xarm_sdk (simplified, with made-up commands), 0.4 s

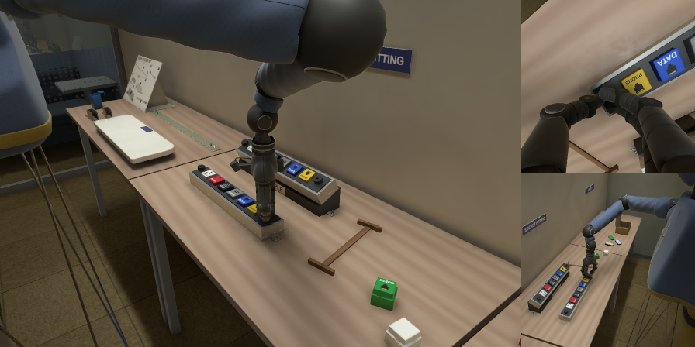R 604 -256 852, 0 0 -100, 60 80 0, 2, tips 0 -17 175, 15 -5 168, -15 21 179. Base. Camera 92 -992 1396, 51 75 -43, 82 -58 -4
arm.set_servo_cartesian([604.0, -256.0, 852.3, 179.9, -0.1, 143.0])
arm.set_gripper_position(13)
arm.move_thumb(0.0, -17.3, 174.9)
arm.move_index(15.2, -5.3, 168.4)
arm.move_middle(-15.2, 20.6, 178.9)
base.move(0.0, 0.0, 0.0)

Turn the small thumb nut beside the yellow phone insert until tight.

arm.set_servo_cartesian([608.9, -255.8, 852.7, 179.9, 0.3, 141.7])
arm.set_gripper_position(17)
arm.move_thumb(0.0, -18.6, 175.0)
arm.move_index(15.2, -3.8, 168.7)
arm.move_middle(-15.2, 21.5, 179.6)
base.move(0.1, -0.1, 0.0)
